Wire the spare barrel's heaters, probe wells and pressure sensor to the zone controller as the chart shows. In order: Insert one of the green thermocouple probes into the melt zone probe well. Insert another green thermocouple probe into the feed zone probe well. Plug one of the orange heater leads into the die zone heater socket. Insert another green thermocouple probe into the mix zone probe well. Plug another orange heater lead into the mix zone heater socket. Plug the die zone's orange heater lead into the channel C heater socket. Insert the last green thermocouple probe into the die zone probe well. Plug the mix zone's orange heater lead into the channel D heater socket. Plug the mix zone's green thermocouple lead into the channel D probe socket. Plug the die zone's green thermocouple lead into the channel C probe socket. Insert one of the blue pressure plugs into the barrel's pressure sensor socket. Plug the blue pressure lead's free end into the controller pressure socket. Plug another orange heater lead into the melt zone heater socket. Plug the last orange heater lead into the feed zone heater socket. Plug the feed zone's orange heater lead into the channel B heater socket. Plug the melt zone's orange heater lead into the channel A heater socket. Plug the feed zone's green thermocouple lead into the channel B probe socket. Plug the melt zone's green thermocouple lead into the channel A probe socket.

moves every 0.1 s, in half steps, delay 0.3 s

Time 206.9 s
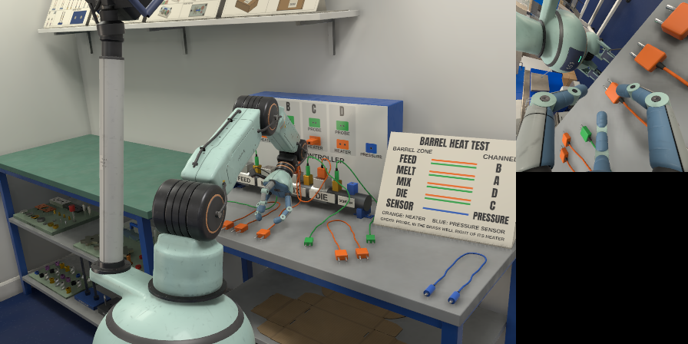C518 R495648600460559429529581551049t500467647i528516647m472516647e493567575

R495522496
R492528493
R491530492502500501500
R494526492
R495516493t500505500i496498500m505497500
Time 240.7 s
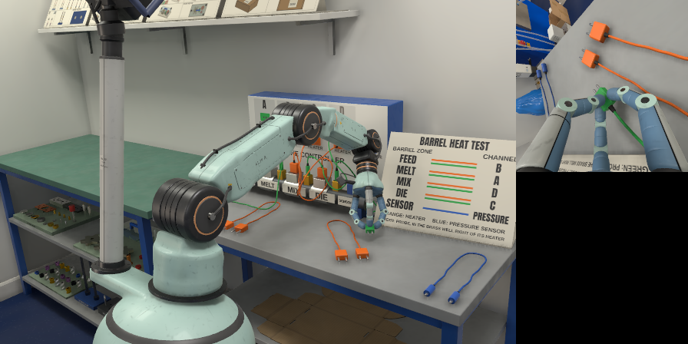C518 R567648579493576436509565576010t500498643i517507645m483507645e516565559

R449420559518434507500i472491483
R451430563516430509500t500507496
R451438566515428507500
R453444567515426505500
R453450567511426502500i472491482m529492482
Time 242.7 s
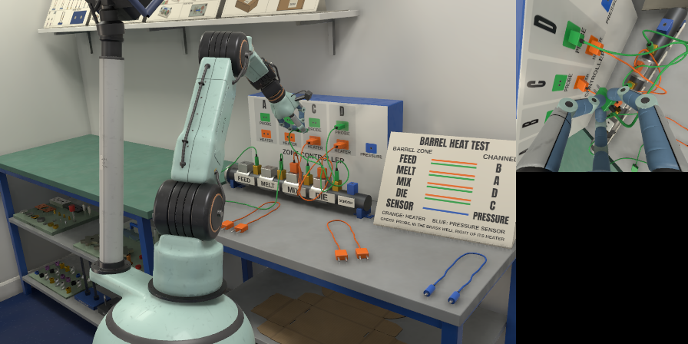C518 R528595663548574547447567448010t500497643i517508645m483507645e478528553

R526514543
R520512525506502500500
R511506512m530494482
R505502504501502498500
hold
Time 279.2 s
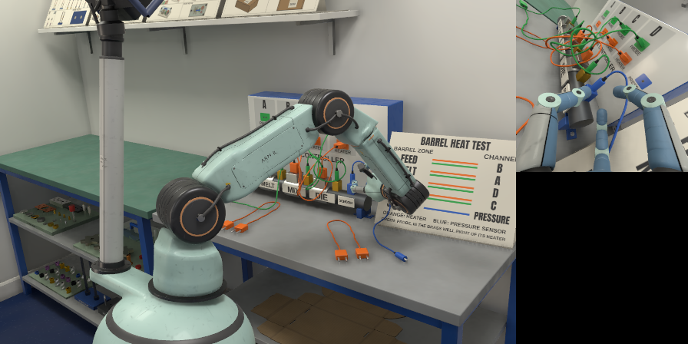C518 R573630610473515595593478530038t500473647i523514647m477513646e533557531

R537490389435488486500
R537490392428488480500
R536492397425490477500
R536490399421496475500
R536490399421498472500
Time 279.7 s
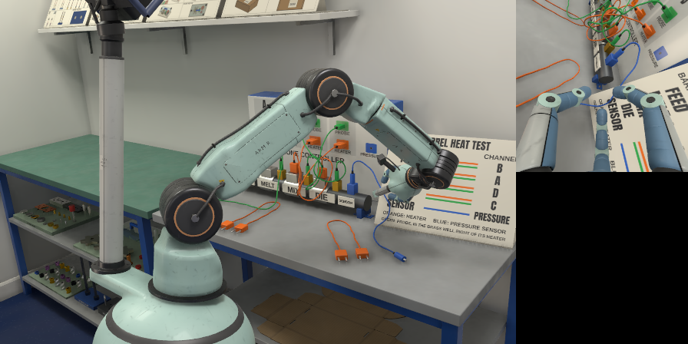C518 R582629579470560575588488545037t500473647i523513647m477513646e529543519

R536490399421500469500
R538490398424502466500
R539488396428504464500
R540488395431504464500
R542490393438502468500
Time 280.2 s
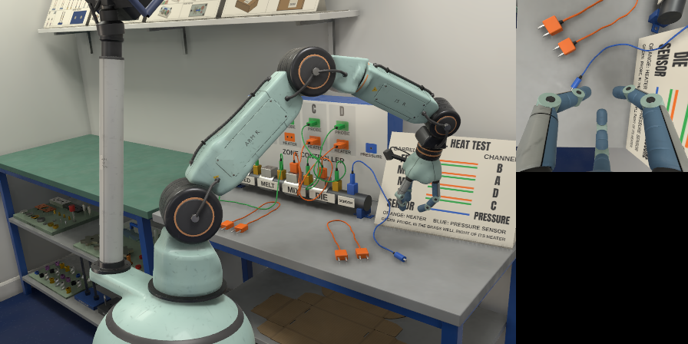C518 R592627550490598517586500551037t500473647i523514647m477513646e520533519

R540492395448502471500
R540492395460506476500
R537492402473510482500
R528494424485510490500
R519496448492508493500
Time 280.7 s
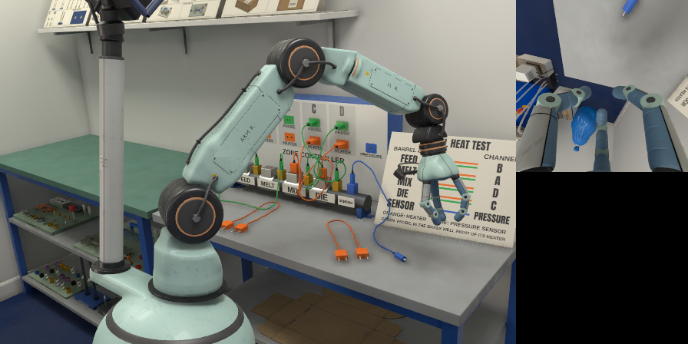C518 R602625522514594470588502548037t500473647i523514647m477513646e516530520

R511498475
R504500493498502499500
hold
hold
hold
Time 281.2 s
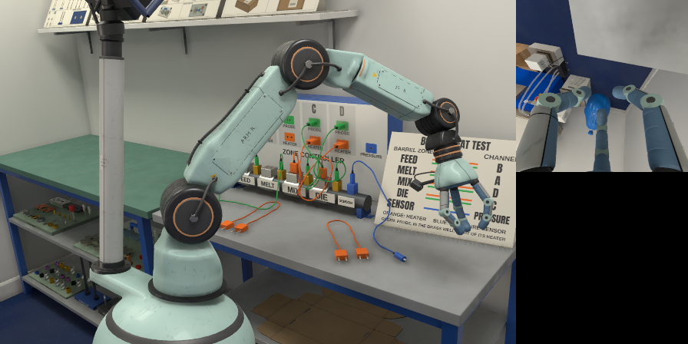C518 R608624507518590460591500541037t500473647i523514647m477513646e518530516

B500503500
B500508500
B500514500
B500519500
B501524500
B501528499
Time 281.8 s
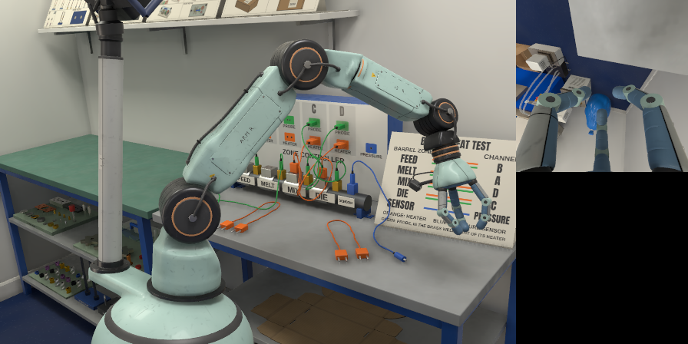C518 R605624509518590460591500541037t500473647i523514647m477513646e516530518

B501531499
B500534500
B500536500
B501536500
B501535499
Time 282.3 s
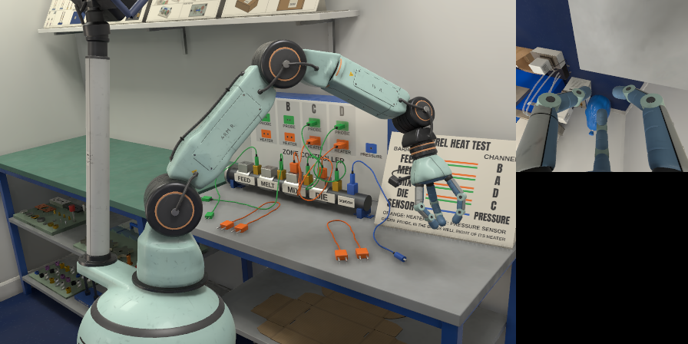C518 R594624519518590460591500541037t500473647i523514647m477513646e505530529

B501534499
B501533500
B500530500
B500526500
B500521500
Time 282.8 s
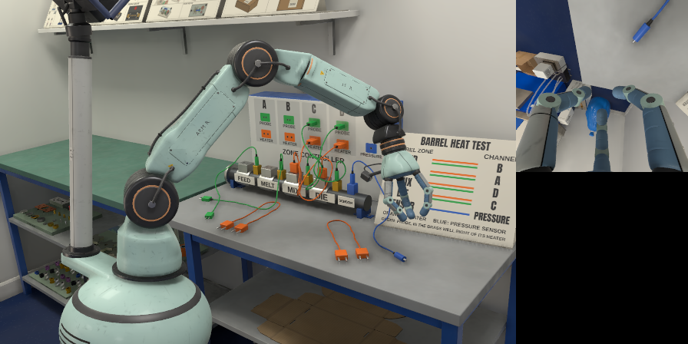C518 R580624532518590460591500541037t500473647i523514647m477513646e491530541

B501517500
B500511500
B500506500
hold
hold
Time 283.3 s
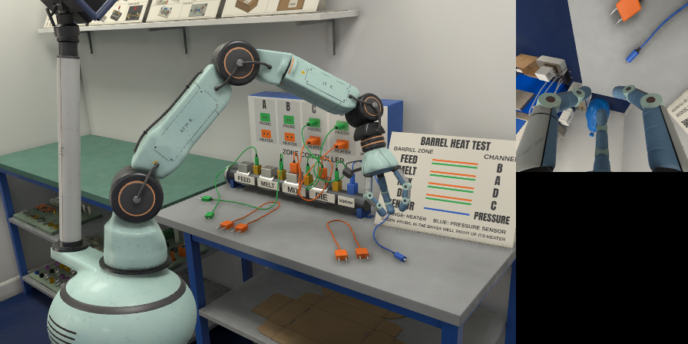C518 R572624539518590460591500541037t500473647i523514647m477513646e483530549

hold
hold
R502502501
R508512509
R516526521500498500500
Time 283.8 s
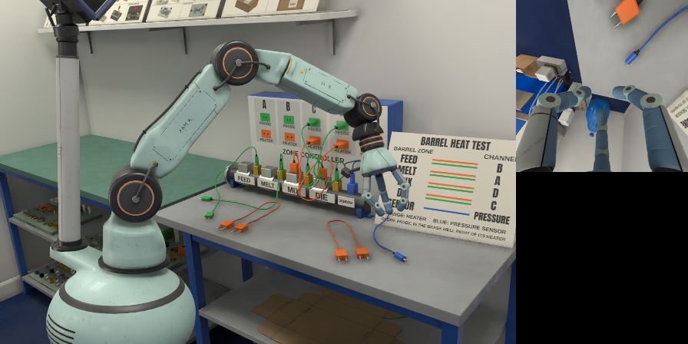C518 R572624539518590460591500541037t500473647i523514647m477513646e483530549

R527550536
R533574544501500498500
R534584540
R528582532
R516562519500500500500
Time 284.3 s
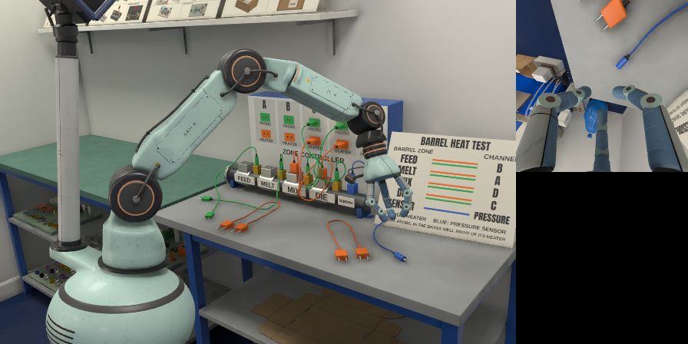C518 R577634546518590460591500541037t500473647i523514647m477513646e489539553

R508540509
R503518503
hold
hold
hold
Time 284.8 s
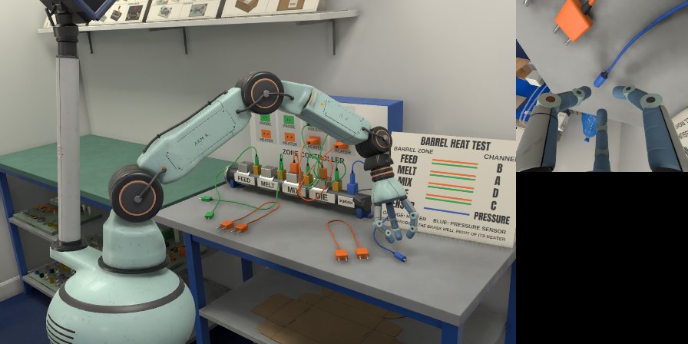C518 R581648551518590460591500541037t500473647i523514647m477513646e496549556

R500512497500502500500
R500524494
R501530493
R501530493498502499500
R500526494
R501518498500500500500t500506500i495497500m504498501
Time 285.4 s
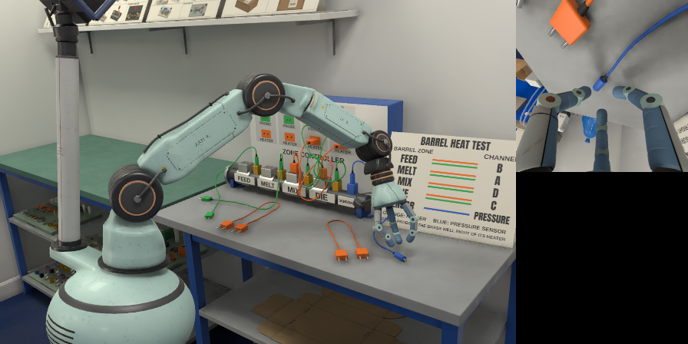C518 R581652550518590460591500540037t500473647i523514647m477513646e497551556

R501510498
R500506500t500506500i495497500m504498500
R500506500t500506500i495497500m506497500
R500508500t500506500i495497500
R500508500t500506500i495497500m505497500
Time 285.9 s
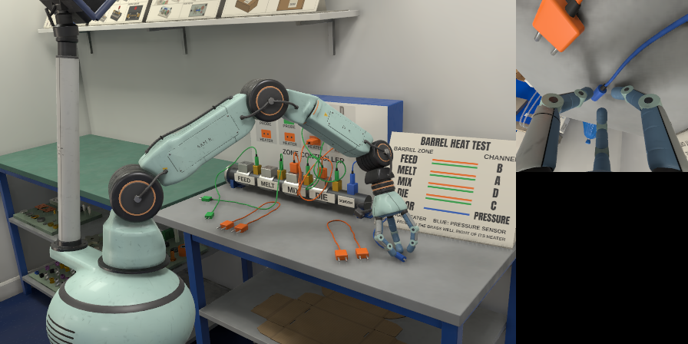C518 R581657549518590459592500540029t500478647i519511647m480512647e499554556

R500508500t500499500m506497500
R500510500i500499499m506497499
R500512500m506497499
R500510497m503498499
R500508497t500509496i495495498m507494495
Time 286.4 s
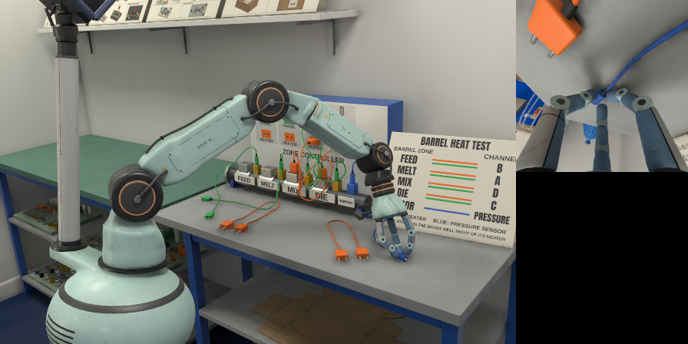C518 R581658549518590460592500540016t500482647i512509647m487508647e499555556

R500508497t500516493i488491494m514490490
Rt500520490i483488489m520486485
R500504497m516486488
R501500498i486487490m513486489
R501490498i487487490
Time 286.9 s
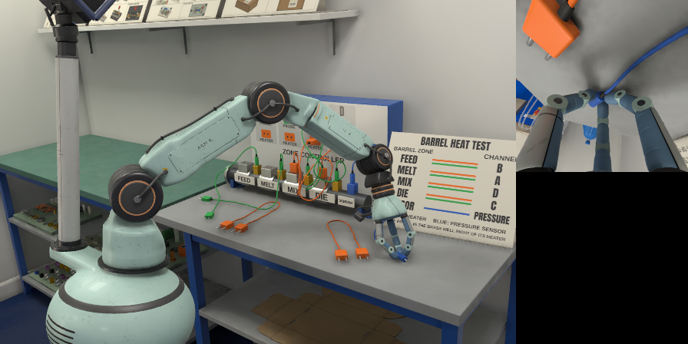C518 R581659549518590459592500540010t500482647i508508644m494507645e499555556

R500480500t500516492i490488493m509487492
R500476500t500514494i494490495m506489494
R500478500
R500486500t500515493m506489494
Rt500516492i494490495m506489494
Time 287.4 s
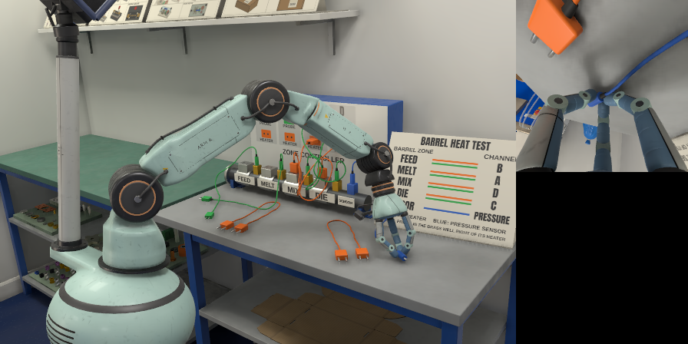C518 R581657549518590460592500540008t500482647i507507644m494506645e499554556

hold
hold
R499484504500498500500t500517492i495490495m505488495
R495462509501494498500
R489436522500484500500
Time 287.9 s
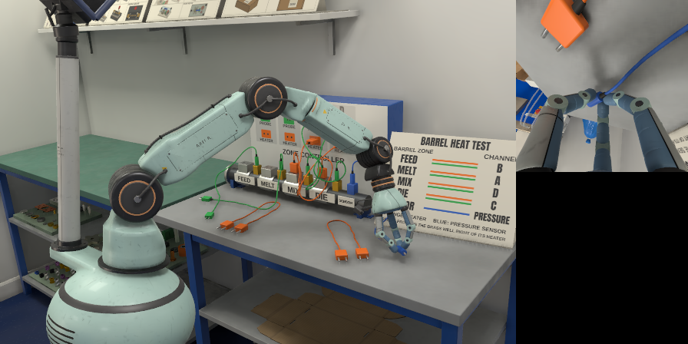C518 R581654549518590459592500540009t500482647i507507644m493506645e498552556

R482416537497470503500
R474412552495454506500
R470416566491442511500t500519491i495489495m506487494
R469426576488434514500t500520489i493488493m508486492
R470438582487430515500t500522488i491487492m510484490
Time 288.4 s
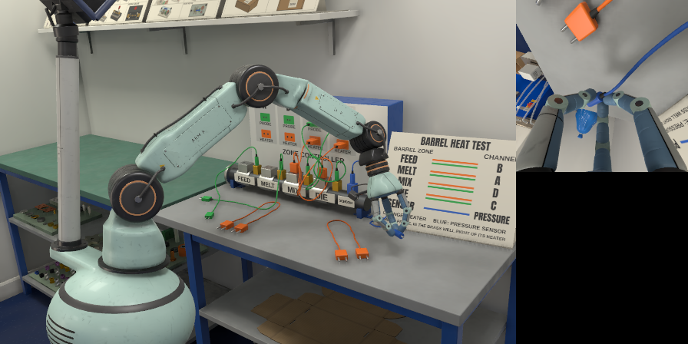C518 R579642554523590462586500551009t500482647i507506644m493506645e491543556

R470450585485428514500i490486491
R471456583484428513500t500520489
R474462586484428513500i491487492
R477466588482428511500
R480472591482428508500
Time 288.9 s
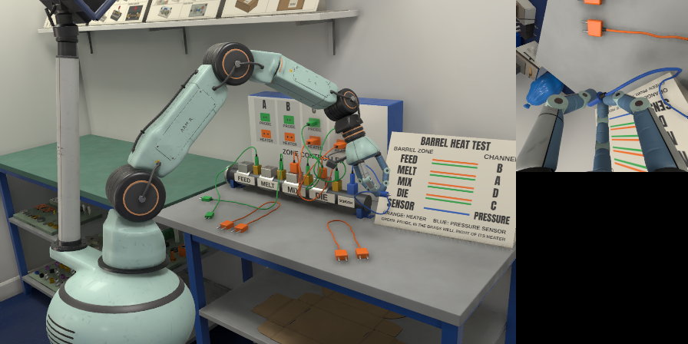C518 R570622577535589471532517593008t500482647i507506644m493505645e476529561

R483474594481426507500
R488480597482428506500t500521489i492487493m509483490
R494486605480428504500
R502492609482432500500
R509500610484436497500
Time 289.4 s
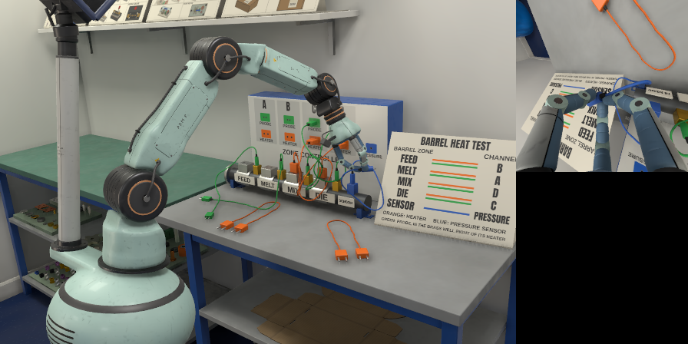C518 R565613602543588483465534587008t500482647i507506644m493505645e470529567

R520506606488446495500
R529512596492460494500i493487493m509483490
R533518581499474492500
R532518564505486491500
R526514541t500522488i494486493
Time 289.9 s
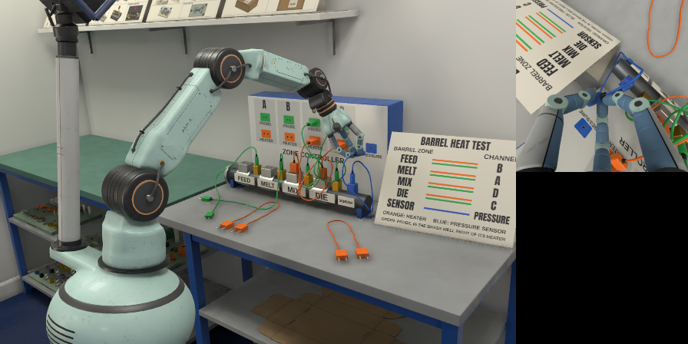C518 R567612629550587495427545552008t500482647i507506644m493505645e473537576

R517510523504500495500
R509506511t500519490i497488495m506486493
Rt500517492i499490497m504489495
hold
hold
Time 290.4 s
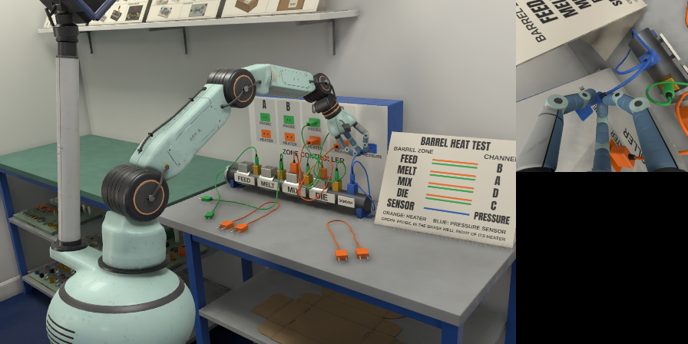C518 R574616645555584502424549543008t500482647i507506644m493505645e478550584

R503498503499496502500t500518491
R506496508496494505500
R509496511495494506500
R511498512496496505500
R509498511
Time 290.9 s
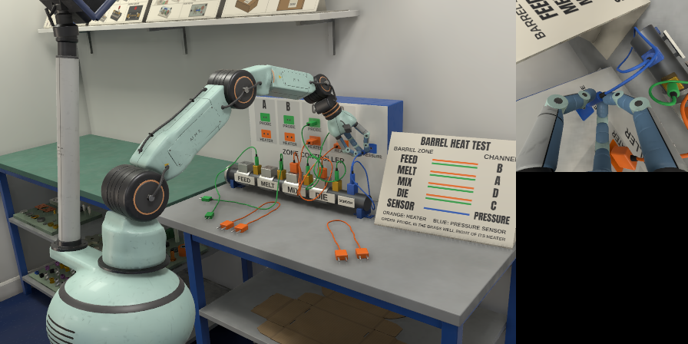C518 R575616645555584503423549542009t500482647i507506645m493505645e478550584

R506500508
hold
hold
R502500501t500521489i495489495m506487494
Rt500522488i493487493m508486492
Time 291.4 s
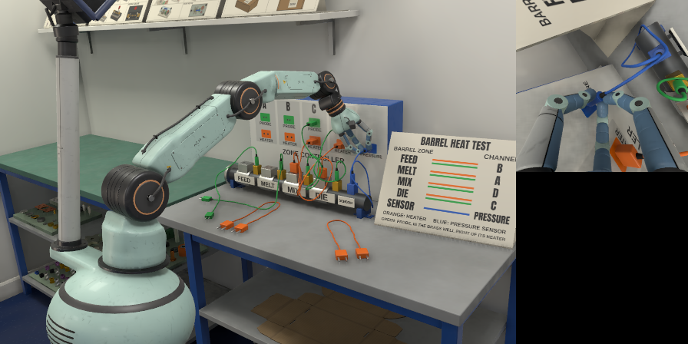C518 R577616648552586502421547538009t500482647i508506645m493505645e482558586

R502500501t500528483i488484489m513483487
Rt500533477i480480481m521479479
Rt500534477i479480481m522478478
Rt500532479
R502500501t500530481m521477478
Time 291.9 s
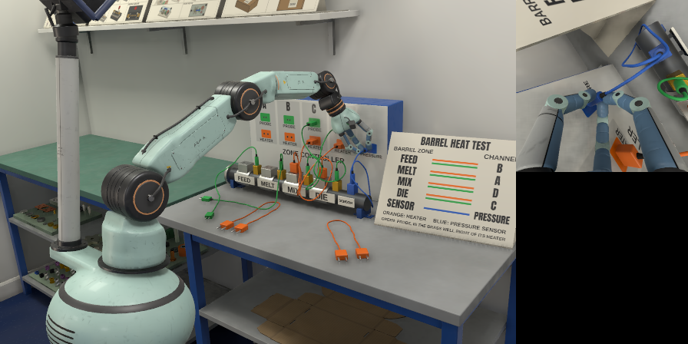C518 R577615648552585502421547538008t500483646i507506644m493506645e482558586

R505502504
R509502508
R514502515
R517502517
R515502516t500528483i473482475m527481473
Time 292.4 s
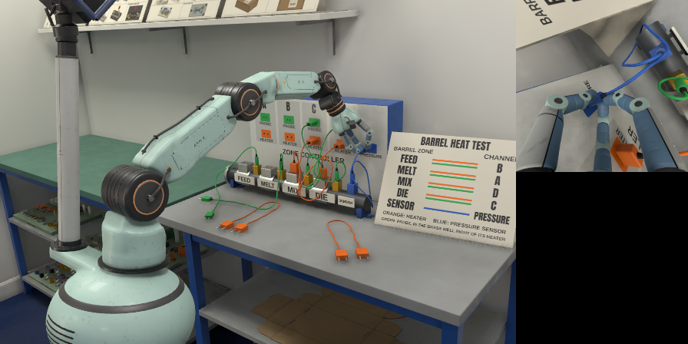C518 R577616648552586502421547538007t500483646i507506644m494506645e482560587

R511502512
R509502511501498498500
R505502510
R502502507
R500502503
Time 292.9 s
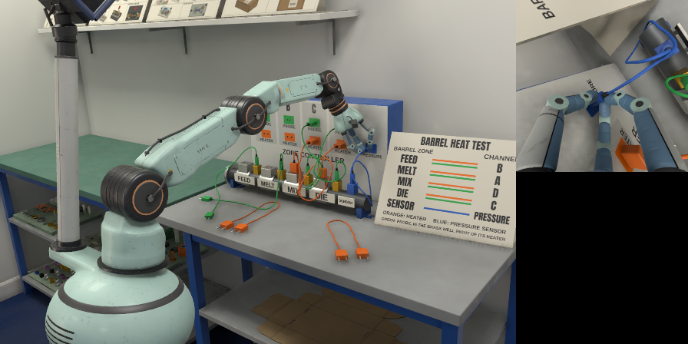C518 R579615650551586501421547538008t500485645i508509645m496508645e485570589

R499500502
hold
hold
R497500503
hold
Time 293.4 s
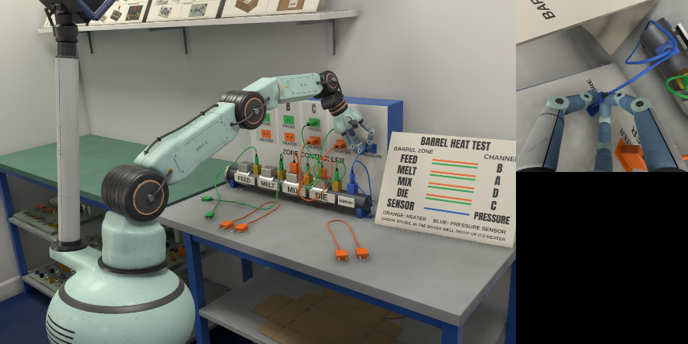C518 R579616650552585502421547538007t500485645i507508645m496508645e484564588

hold
R500500503t500520489i479485484m521484482
Rt500507497i492494496m508494495
Rt500499500i501500500m499500500
Rt500497500i502501500m497502500
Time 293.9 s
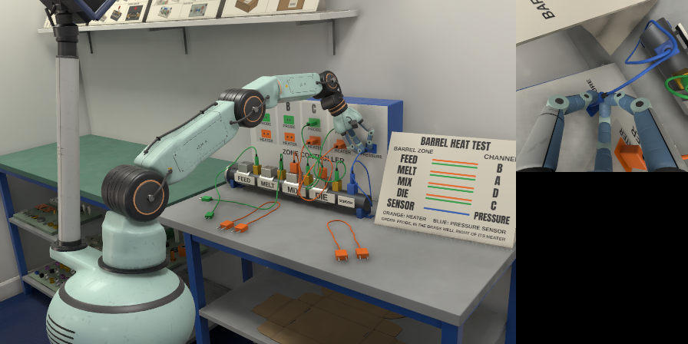C518 R579616650552585502421547538007t500485645i507508644m496508645e483563588

Rt500496500i504502500m496503500
Rt500488500i513505500m485506501
Rt500487500i516505500m485505501
Rt500495500i511503501m488503501
Ri504501501m493501501
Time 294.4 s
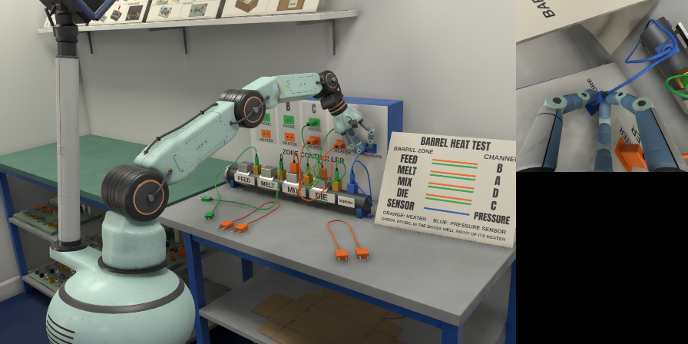C518 R579615650552585502421547538016t500480646i511510645m492510645e483564588

Rm493500502
Rm492500502
Rm491500502
Rm490500502
R500500503m490500502
Rm489500502
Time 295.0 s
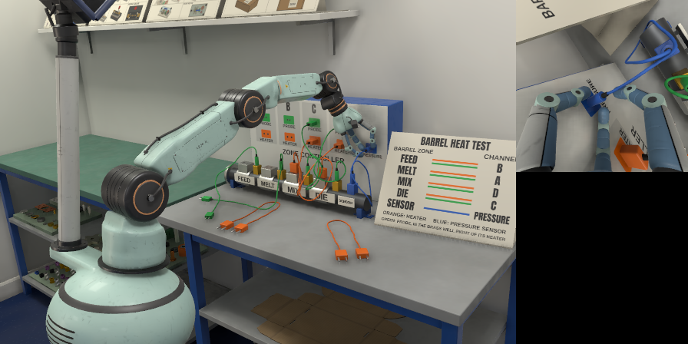C518 R579616649552585502420547538036t500473646i523514646m481514646e483564588

R500498503m488500502
R497492503
R490482502m487500501
R479464503m487499501
R466448500m489499501
R448440493497502503500
R436444480495504506500t500499500i501500500m502501500
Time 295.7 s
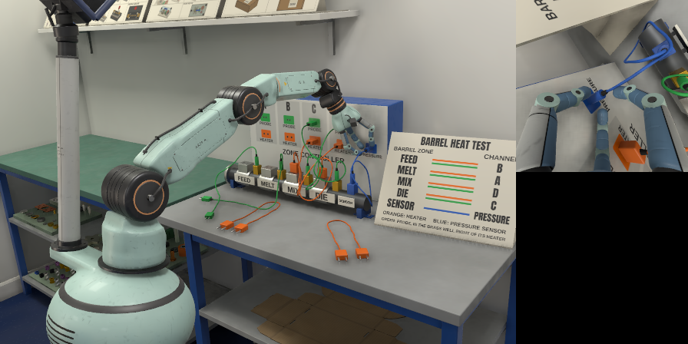C518 R576612650552585502420547537040t500473646i523514646m474514647e482559587

R429460457492508509500m507501499
R425478436491516513500t500498500i502501500m506502499
R435496416490528512500
R448512401488538511500t500498501i502501501
R462524394488544508500i502501500
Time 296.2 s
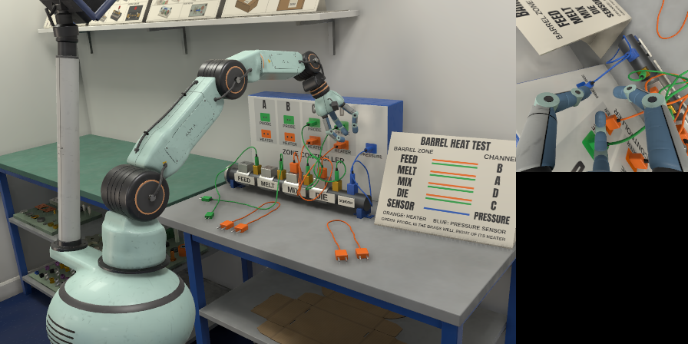C518 R559600641547588495420545541042t500472646i524514646m473514647e470539580

R470532393488548505500t500498500i502501500m499501500
R477540394486552501500
R483544394486552498500t500498500i502501500m498501500
R487548395484552497500
R492552396481552494500
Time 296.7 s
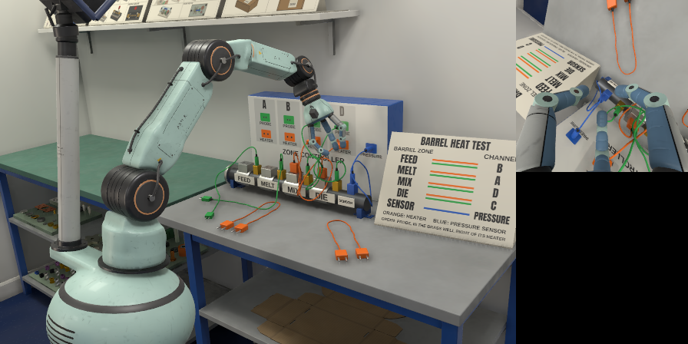C518 R549605616537589473436545562046t500469647i527515647m473515647e466530573

R494556403480550493500
R495562404481550492500
R497566408478546492500
R500572411477540493500
R501578419478534495500
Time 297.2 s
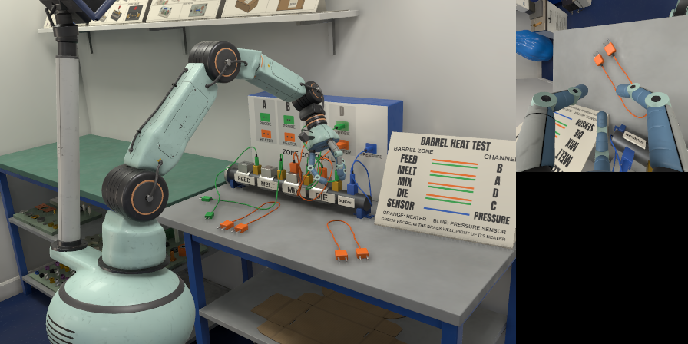C518 R545621585520580443477560577049t500468647i528516647m472516647e472532571

R501580428481530497500
R501578443485520503500
R501572459488512505500
R501554474490506505500
R500534487496502505500
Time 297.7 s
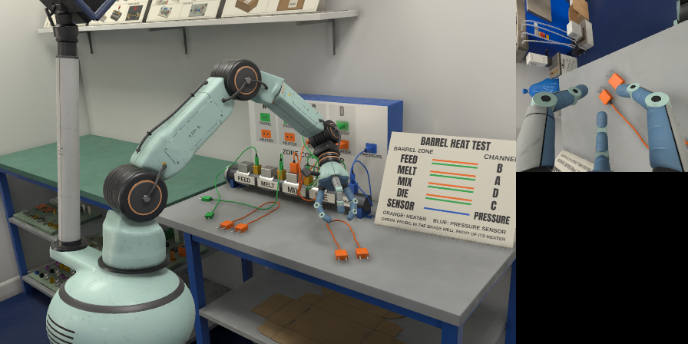C518 R545641563502567426501574567049t500468647i528516647m472516647e484546573

R500518494
hold
hold
hold
R495510496
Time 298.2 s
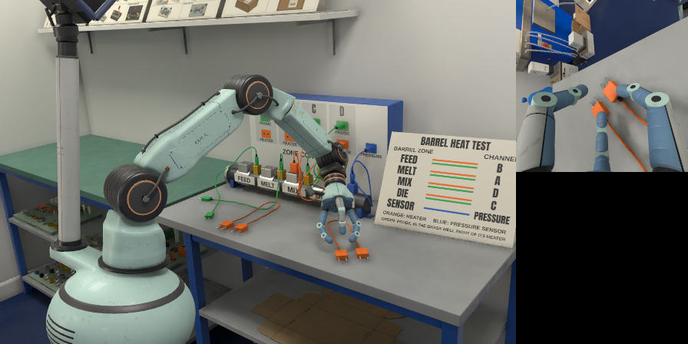C518 R545649559498564423500577564049t500468647i528516647m472516647e489552573

R492520491501500498500
R493526486
R496526486501500498500
R498522490
R500516494t500505500i496498500m504498500
R500510497
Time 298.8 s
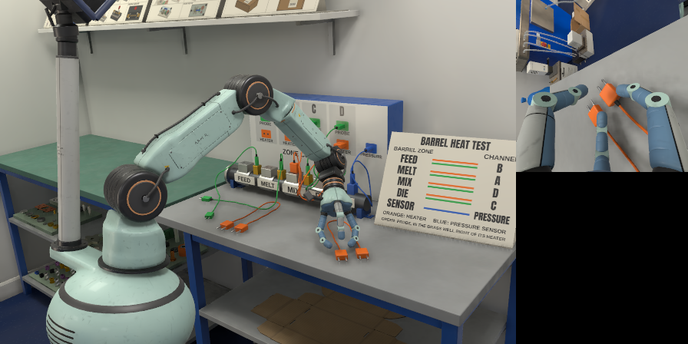C518 R543654557498565424501576565049t500468647i528516647m472516647e489553573

R501506498t500506500i496498500m504498500
R500504500t500505500i496497500m504497500
R500504500t500505500i496497500m504497500
R500506500t500505500i496498500m504497500
Rt500505500i499500500m501500500
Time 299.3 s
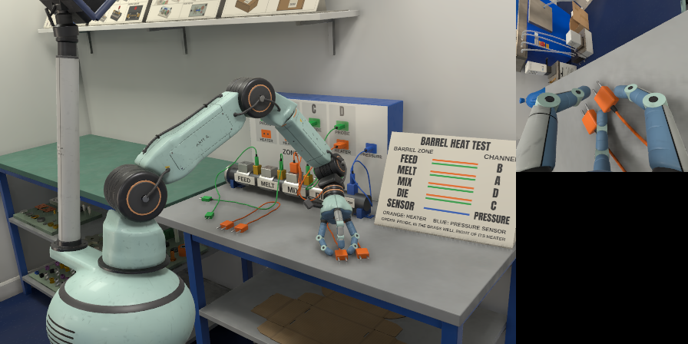C518 R543657556498565424501576565039t500474647i524514647m476514647e490555573

Rt500505500i500501500m500501500
R500502500t500505500
Rt500505500
Rt500505500
Rt500505500
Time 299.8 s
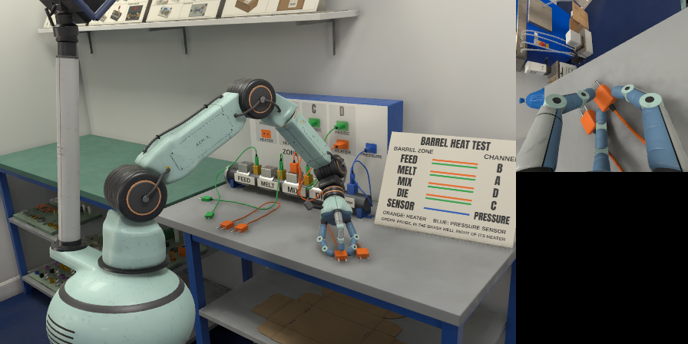C518 R543658556498565424501576565030t500482647i523512647m477512647e490555573

R500502500t500505500
Rt500506500
Rt500506500
Ri499501500m502501500
Rt500503498i494498498m507498498
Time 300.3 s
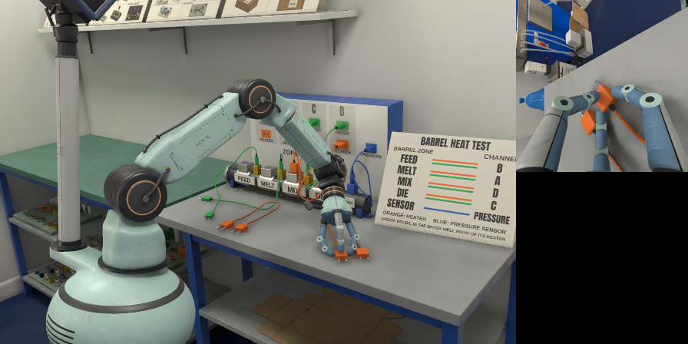C518 R543658556498565424501576565025t500489647i523511647m477511647e490555573

Rt500506495i489495496m511495496
Rt500508494i486494494m514493494
R500502500m513494494
hold
Rt500505498
hold
R500498500m513496495
R500494500
R500486500
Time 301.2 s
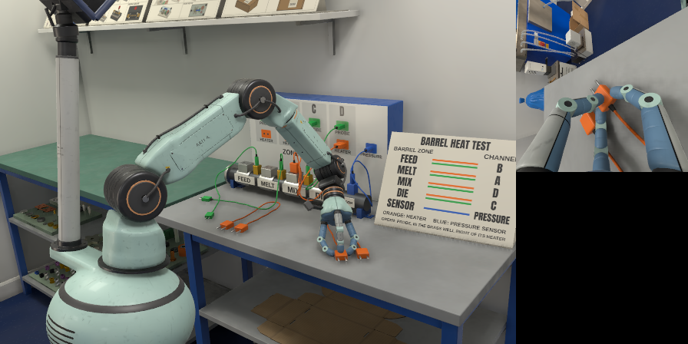C518 R543658556498565424501576565018t500495645i521510646m479510646e491555573

R500480500
R500476500i486496494
R500476500m514495494
R500484500
R500494500t500504498
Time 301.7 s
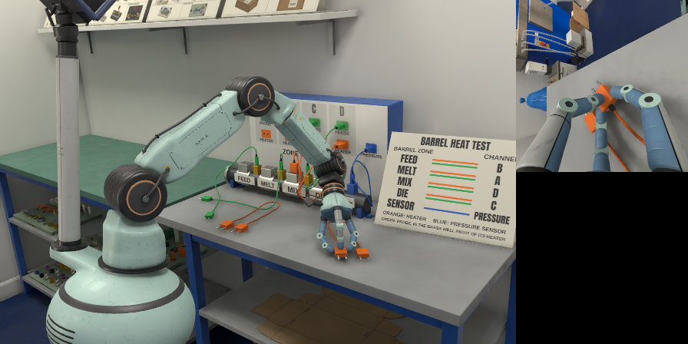C518 R543654556499565424501576565018t500495645i521510646m479510646e489553573

hold
Rm514496494
R499498502t500506496i483494492m517494492
R489488509500496500500t500514491i473488484m527488484
R476474522501494498500t500518487i467485478m533485478
R456456542507490495500t500517489m533485478
R439442559512488489500t500515490
